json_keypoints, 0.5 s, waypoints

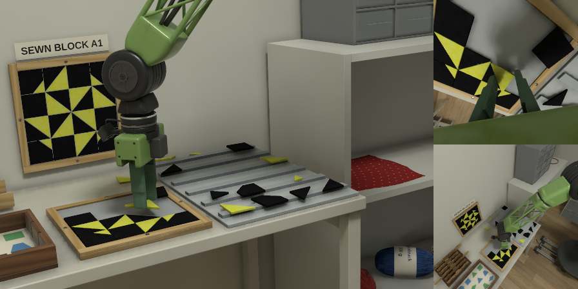R 920 176 29, 0 0 -100, 20 -98 0, 34. Base. Camera 241 1071 442, 49 -83 -27, -87 -49 -5
{"arm": {"points": [919.4, 176.3, 149.2, 914.7, 202.7, 29.2, 925.2, 150.0, 29.2]}, "base": [0.0, 0.0, 0.000]}

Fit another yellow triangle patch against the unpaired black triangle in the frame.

{"arm": {"points": [919.5, 176.5, 141.6, 915.2, 200.5, 21.6, 924.9, 152.6, 21.6]}, "base": [0.1, 0.0, 0.000]}
